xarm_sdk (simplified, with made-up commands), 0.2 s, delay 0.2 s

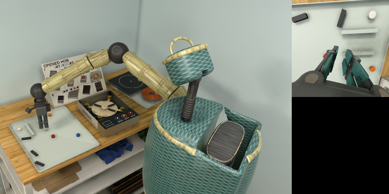R 871 42 77, -1 0 -100, 77 -63 -1, 23. Base. Camera -215 926 1233, 37 -74 -57, -86 -50 10
arm.set_servo_cartesian([870.9, 41.9, 76.5, -179.6, 0.7, 50.8])
arm.set_gripper_position(178)
base.move(0.0, 0.0, 0.0)

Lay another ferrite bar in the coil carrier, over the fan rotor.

arm.set_servo_cartesian([911.4, 133.6, 62.3, -179.9, 0.2, 46.6])
